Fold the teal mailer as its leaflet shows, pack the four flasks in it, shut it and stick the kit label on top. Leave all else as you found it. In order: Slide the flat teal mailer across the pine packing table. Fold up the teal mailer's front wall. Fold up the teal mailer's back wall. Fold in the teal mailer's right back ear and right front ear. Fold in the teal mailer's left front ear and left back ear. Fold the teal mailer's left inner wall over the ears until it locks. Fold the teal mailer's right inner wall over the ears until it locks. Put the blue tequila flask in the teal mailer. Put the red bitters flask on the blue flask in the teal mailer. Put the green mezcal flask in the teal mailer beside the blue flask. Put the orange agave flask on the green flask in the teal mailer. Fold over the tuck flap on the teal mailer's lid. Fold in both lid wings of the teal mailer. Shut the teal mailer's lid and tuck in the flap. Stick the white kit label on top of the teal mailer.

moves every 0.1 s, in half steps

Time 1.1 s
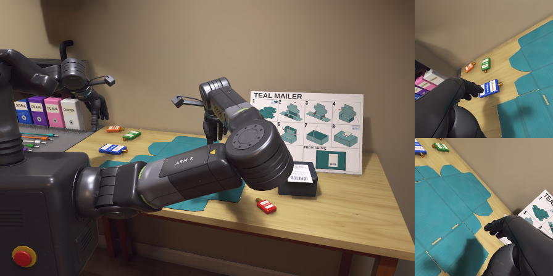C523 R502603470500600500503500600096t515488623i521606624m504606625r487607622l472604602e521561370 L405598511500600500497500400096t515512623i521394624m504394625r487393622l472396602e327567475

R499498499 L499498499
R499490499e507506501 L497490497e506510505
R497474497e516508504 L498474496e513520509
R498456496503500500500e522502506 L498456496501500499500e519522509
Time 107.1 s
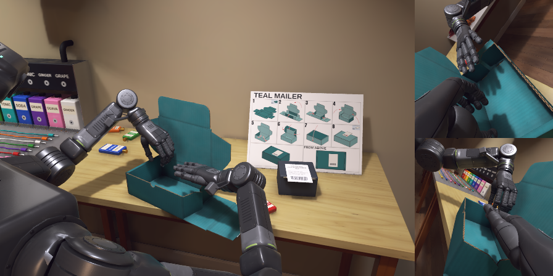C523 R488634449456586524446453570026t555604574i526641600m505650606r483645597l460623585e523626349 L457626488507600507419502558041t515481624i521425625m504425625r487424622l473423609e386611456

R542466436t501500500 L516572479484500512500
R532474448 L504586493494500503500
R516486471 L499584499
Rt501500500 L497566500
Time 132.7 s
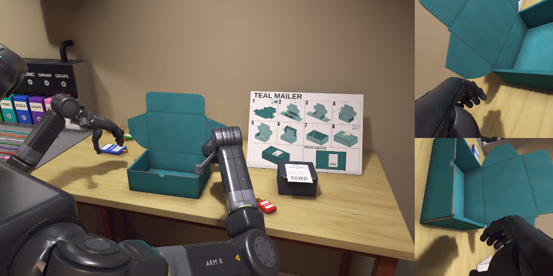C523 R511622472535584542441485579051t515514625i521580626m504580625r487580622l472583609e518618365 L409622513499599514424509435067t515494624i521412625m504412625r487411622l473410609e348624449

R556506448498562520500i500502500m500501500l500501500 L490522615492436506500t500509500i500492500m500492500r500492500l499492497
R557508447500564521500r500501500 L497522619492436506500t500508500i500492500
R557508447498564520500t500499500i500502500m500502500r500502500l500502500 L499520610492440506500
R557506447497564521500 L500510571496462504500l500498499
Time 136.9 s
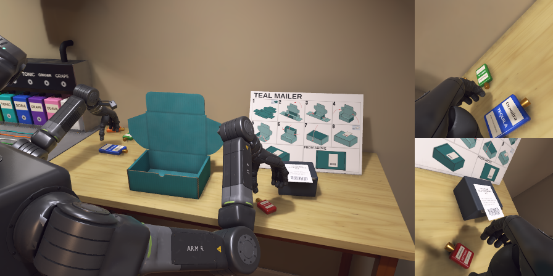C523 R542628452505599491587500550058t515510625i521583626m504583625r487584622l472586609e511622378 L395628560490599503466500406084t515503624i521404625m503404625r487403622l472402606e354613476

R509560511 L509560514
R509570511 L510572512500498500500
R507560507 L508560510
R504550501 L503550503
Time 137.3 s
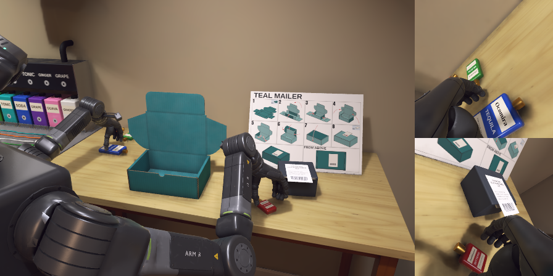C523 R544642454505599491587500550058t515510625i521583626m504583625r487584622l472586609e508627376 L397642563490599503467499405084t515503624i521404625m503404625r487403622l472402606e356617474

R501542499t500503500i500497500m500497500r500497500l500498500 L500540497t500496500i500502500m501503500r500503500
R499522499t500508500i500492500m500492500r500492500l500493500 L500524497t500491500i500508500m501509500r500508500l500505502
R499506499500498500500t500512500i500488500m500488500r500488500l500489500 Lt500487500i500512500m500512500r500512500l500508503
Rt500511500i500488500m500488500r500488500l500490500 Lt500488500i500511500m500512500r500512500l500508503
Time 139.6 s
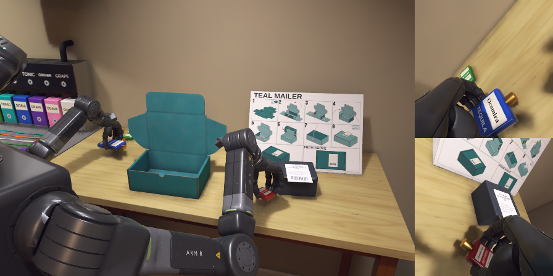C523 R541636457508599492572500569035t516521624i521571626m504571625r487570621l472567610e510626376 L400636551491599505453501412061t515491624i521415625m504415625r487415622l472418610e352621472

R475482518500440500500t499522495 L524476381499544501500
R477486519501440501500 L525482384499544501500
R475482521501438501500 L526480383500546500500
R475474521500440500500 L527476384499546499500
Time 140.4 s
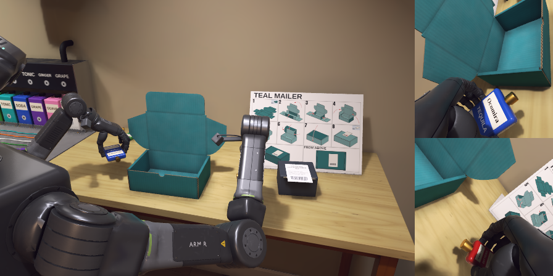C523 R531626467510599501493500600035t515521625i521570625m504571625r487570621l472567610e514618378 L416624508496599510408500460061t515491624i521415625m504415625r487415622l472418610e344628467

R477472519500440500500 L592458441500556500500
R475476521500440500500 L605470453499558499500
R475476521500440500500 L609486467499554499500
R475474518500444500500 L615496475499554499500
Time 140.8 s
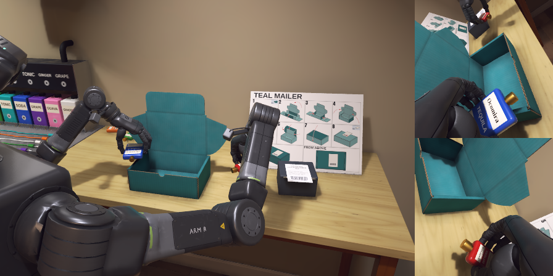C523 R526621472509599505452500588035t515521625i521570625m504571625r487570621l472567610e513609385 L438620499499599510400499498061t515491624i521415625m504415625r487415622l472418610e360623471

R482480511501464501500 L615502486500552500500
R493490502 L609502494501546499500
R500496497500498500500 L568500497501528499500
L524498498
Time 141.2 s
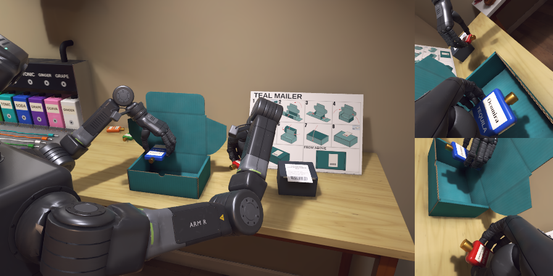C523 R525619473508600506443500582035t515521625i521570625m504571625r487570621l472567610e512605388 L456621498502599510403499525061t515491624i521415625m504415625r487415622l472418610e377616472

hold
hold
hold
hold
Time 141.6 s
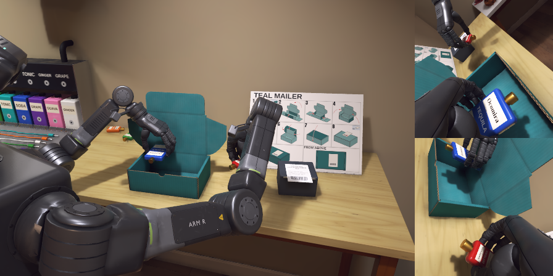C523 R525619473508599506443500582035t515521625i521570625m504571625r487570621l472567610e512605388 L456621498502599510403500525061t515491624i521415625m504415625r487415622l472418610e377616472

hold
R497498500 L497498500
L497498500
hold
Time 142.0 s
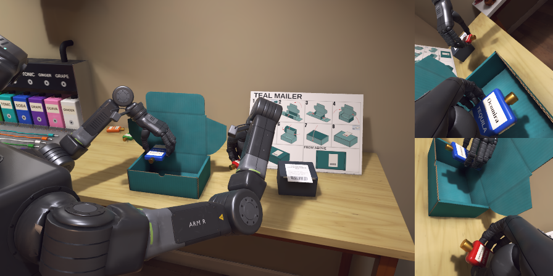C523 R525619473508600506443500582035t515521625i521570625m504571625r487570621l472567610e512605388 L456621499502599510403500525061t515491624i521415625m504415625r487415622l472418610e377616472

R499498499
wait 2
L500540506500502500500
L502584513
L501602511
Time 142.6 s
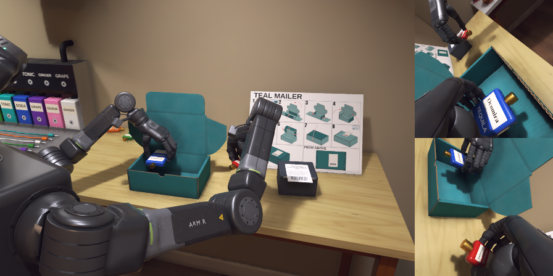C523 R525620473508599506443500582035t515521625i521570625m504571625r487570621l472567610e512605388 L456630500502599510403500526061t515491624i521415625m504415625r487415622l472418610e376620471

L500588506
L499566499
L498546496t500483499i500509500m500506500r501503500
L499522499t500494500i500503500m500502500r500501500
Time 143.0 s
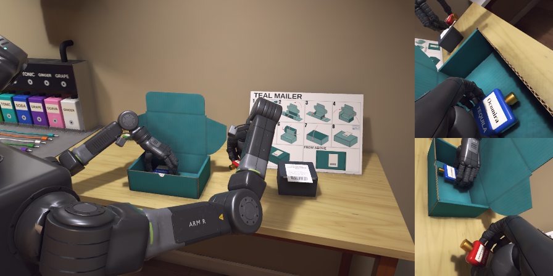C523 R525620473508599506443500582035t515521625i521570625m504571625r487570621l472567610e512605388 L456645501502599510403500526061t515491624i521415625m503415625r487415622l472418610e373626467

L499508499t500501500i500499500m500499500r500499500l500499500
Lt500501500i500499500l500498500
Lt500501500i500498500m500498500r500498500l500497500
Lt500502500i500497500m500497500r500497500
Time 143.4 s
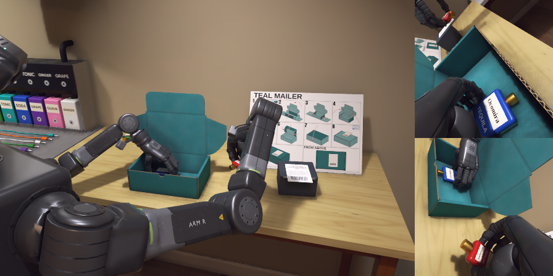C523 R525620473508599506443500582035t515521625i521570625m504571625r487570621l472567610e512605388 L456646501502599510403500526066t515494624i521413625m503413626r487414622l472416610e373627467

L499496499t500505500i500495500m500495500r500495500l500496500
Lt500504500i500497500m500497500l500495499
Lt500502500
Ll501497499
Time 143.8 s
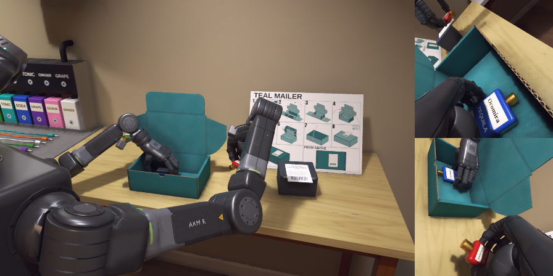C523 R525620473508600506443500582035t515521625i521570625m504571625r487570621l472567610e512605388 L456646501502599510403500526073t515497624i521410625m503410626r487409622l473410609e373627467

Lm501500500
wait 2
Ll499499500
L499494499
L499470499l499499500
L499444499
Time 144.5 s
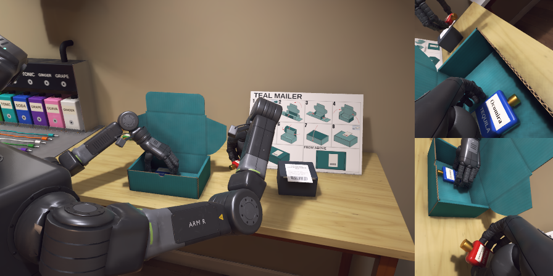C523 R525620473508600506443500582035t515521625i521570625m504571625r487570621l472567610e512605388 L456642501502599510403500526073t515497624i521410625m504410626r487409622l472408608e373626467

L498428496
L497426494
L497422492
L490422491500500497500
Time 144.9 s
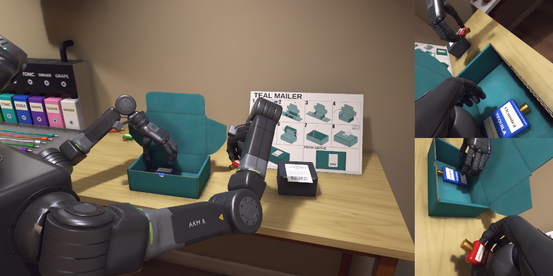C523 R525620473508599506443500582035t515521625i521570625m504571625r487570621l472567610e512605388 L456627500503599510403500526073t515497624i521410625m504410626r487409622l472408608e376620471

L452438496505490494500
R492498500501498499500 L407462504508476491500
R451498515501486499500 L380482510509470490500
R409498531500474500500 L377492510511470488500e394542482
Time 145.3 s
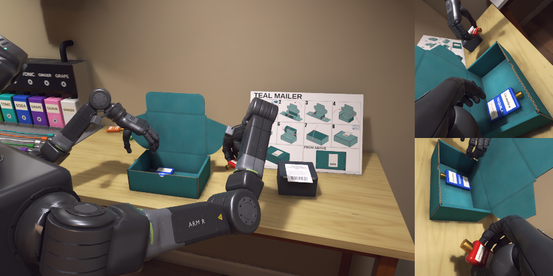C523 R522620474508599507440500580035t515521625i521570625m504571625r487570621l472567610e511606389 L441620501506598516401504513073t515497624i521410625m504410626r487409622l472408608e362622471

R388500539500468500500t501523494m501494499r500498500 L380496510512470490500e395538472
R387500540500468500500e465488541 L380498510512468490500e392532467
R388498539500468500500e468480538 L381494508512468490500e391524460
R391498539500468500500 L383494507511470488500e396522454
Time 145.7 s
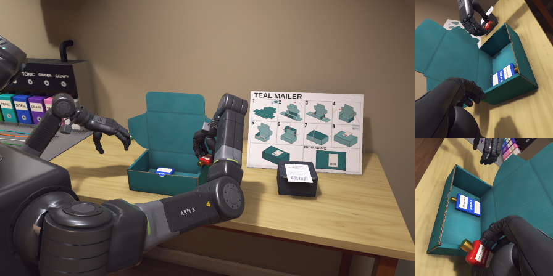C523 R496620484507599508421500562035t515521624i521571626m504571626r487571622l472567610e504604398 L413619503510595528402514488073t515497624i521410625m504410626r487409622l472408608e339629464

R390498537500468500500 L383492507511470488500e401518445
R390500537500468500500 L383496507511470491500e411518437
R390500537503468500500 L383496509511468491500e423520430
R390502537503468500500e441462546 L393496508511470491500e442524430
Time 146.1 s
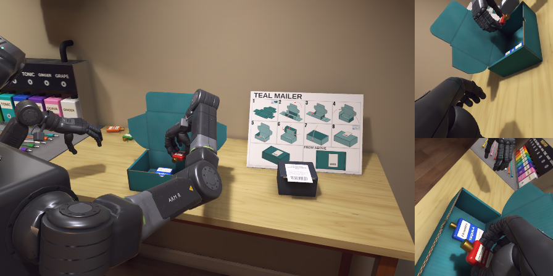C523 R472621492505599510409500542035t515521624i521571626m504571626r487571622l472567610e492600408 L389618506511592538408524469073t515497624i521410625m504410626r487409622l472408608e320634451

R390502537501468501500e440444545 L432496503508480494500
R401500534500470500500e434436543 L476498500
R440498521500482500500e450456528
R479498508e478482509
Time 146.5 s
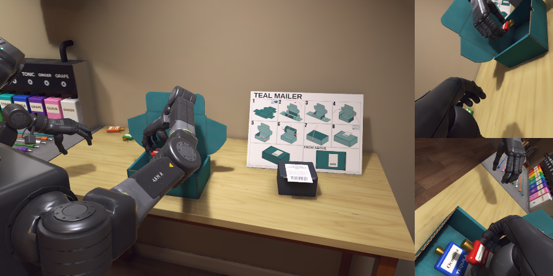C523 R455621498504599510403501526035t515521624i521571626m504571626r487571622l472567610e480589416 L382618507510591541411526464073t515497624i521410625m504410626r487409622l472408608e316636445

R500496497501500501500 L503496497
R503496494
hold
hold
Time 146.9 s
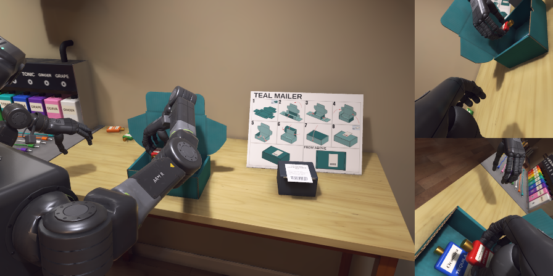C523 R456621498503599510403500526035t515521624i521571626m504571626r487571622l472567610e480589416 L383618506510591541410526464073t515497624i521410625m504410626r487409622l472408608e316636446

hold
R500496497
hold
R500496497
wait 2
R506534503500498500500t502522494r500497499e494498503 L530504530502516504500
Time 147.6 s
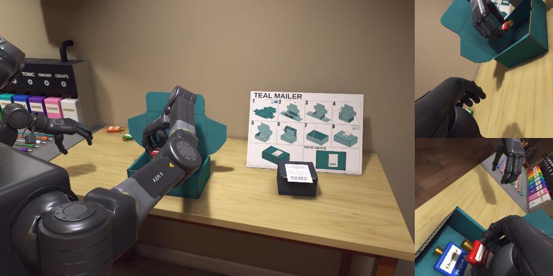C523 R455621499503599510403500526035t515521624i521571626m504571626r487571622l472567610e480589416 L383618506510591541410526464073t515497624i521410625m504410626r487409622l472408608e316636446

R509568508501496501500e486502506 L561510561502530510500
R510582509e486512506 L576514580505536513500
R506572503e492518503 L577512579505538513500
R503556497500500500500e496514502 L574512579505538513500
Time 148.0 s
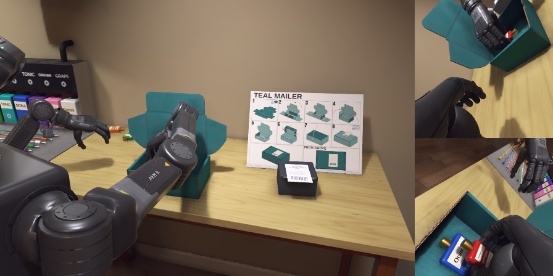C523 R457636501502599510403500524035t515521624i521571626m504571626r487571622l472567610e478591416 L396622521512591539403519486073t515497624i521410625m504410626r487409622l472408608e325629459

R500536494t501517497i500490498m500495499r500498500e497508503 L573510580506536511500
R500518494t500506499i500497499m500498499r500499500e497504503 L573512577505536510500
Rt500499500i500501500m500501500r500501500l500501500e497502503 L576512577505538510500
Rt500499500r500502500l500502500 L581512569506538511500
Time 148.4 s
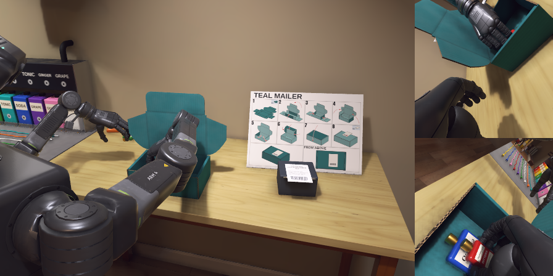C523 R457642501502599510403500524037t516520625i521572626m504571625r487571622l473567610e478592416 L411625538515591538401511512073t515497624i521410625m504410626r487409622l472408608e343620471

Rt500499500i500502500m500502500r500502500l500503500 L592512557508540512500
R501496496t500498500i500502500m500503500r500503500l500503500 L602510534506542514500
R501490496t500496500i500505500m500505500r500505500l500506500 L600510513505538513500
R500462494t500497500i500504500l500511500 L568504500505524507500
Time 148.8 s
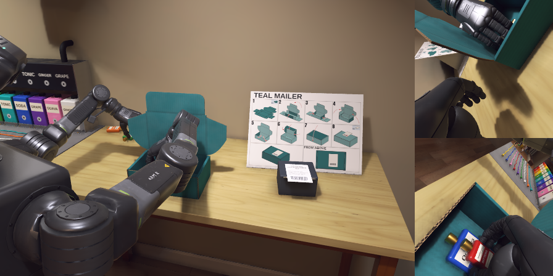C523 R457641501502599510403500524042t516517625i521575626m504575626r487575622l473571610e479592416 L431628547517592536408502539073t515497624i521410625m504410626r487409622l472408608e366606478

R498432493t500499500l500509500e510458504 L525498496503510503500
R497410489e517446499 L501496496
R499410483e525454490
R517438470503510500500i500499500r501500500
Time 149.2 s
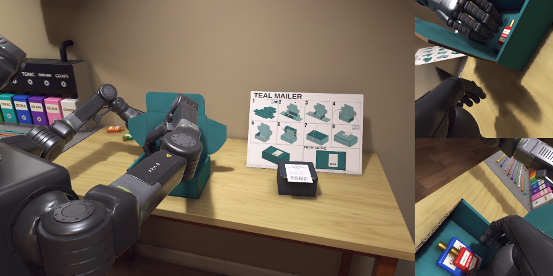C523 R456628500503599511403500524046t516516625i521577626m504577626r487577622l473579610e483584415 L434628547518592536410500544073t515497624i521410625m504410626r487409622l472408608e369603479

R538474459506518500500
R550492451507524501500
R553494445507526501500
R562492432510534501500
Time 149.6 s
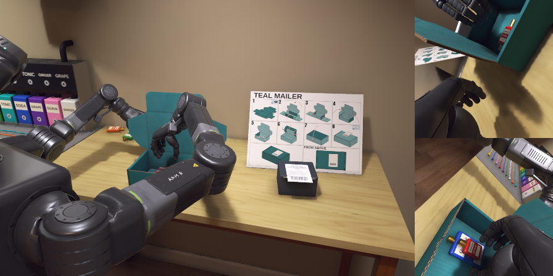C523 R466622491505599514408499539046t515516625i521577626m504577626r488577622l473580610e503586403 L434628546518592536410500543073t515497624i521410625m504410626r487409622l472408608e369604479

R576490417511540499500e604506389
R587492408513544501500e599500374
R585496410513544501500
R585500410511546499500
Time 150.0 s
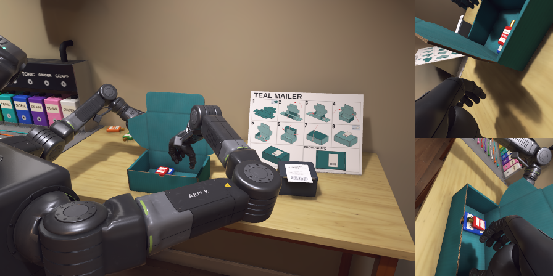C523 R483621474511597521424494565046t516516625i521576626m504577626r488577622l473580610e523587378 L434628546518592536410500543073t515497624i521410625m504410626r487409622l472408608e369604479

R584500411513544498500
R585500413514544499500
R584502414513546501500
R584500414511546499500e516494382
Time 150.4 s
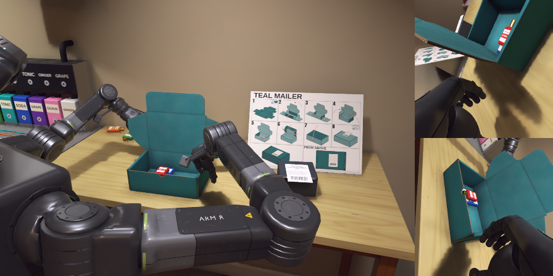C523 R501621456519595526449487585046t515516625i521576626m504577626r488577622l473580610e532588351 L434628546518592536410500543073t515497624i521410625m504410626r487409622l472408608e369604479

R584498414511546499500
R587496414513546498500
R587496414513546498500
R585496416513546498500
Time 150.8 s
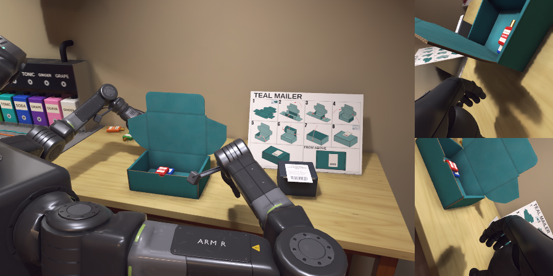C523 R517621441527593527475480595046t516516625i521576626m504577626r488577622l473580610e532587327 L434628546518592536410500543073t515497624i521410625m504410626r487409622l472408608e369603479

R573496426511540499500
R542496454506524500500
hold
hold
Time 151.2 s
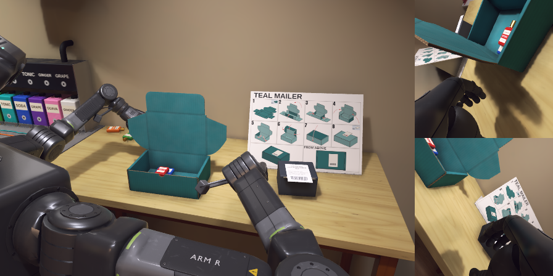C523 R529621428533591526497474596046t515516625i521576626m504577626r488577622l473580610e529586316 L434628546518591536410500543073t515497624i521410625m504410626r487409622l472408608e369603479

R497498503500500500500
R499498499
hold
hold
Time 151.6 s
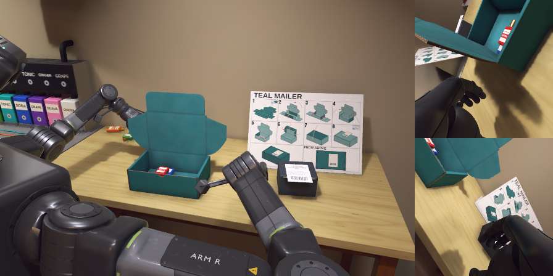C523 R530621428533591526497474596046t515516625i521576626m504577626r488577622l473580610e529586315 L434628546518591536410500543073t515497624i521410625m504410626r487409622l472408608e369603479

R497498500
hold
R496500502
hold
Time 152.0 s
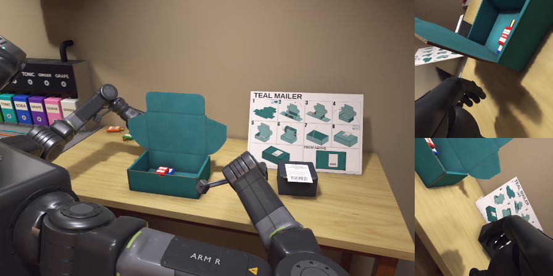C523 R529621429533591526497474596046t515516625i521576626m504577626r488577622l473580610e529586316 L434628546518592536410500543073t515497624i521410625m504410626r487409622l472408608e369603479

R497498500
hold
hold
B501501500
B506508501
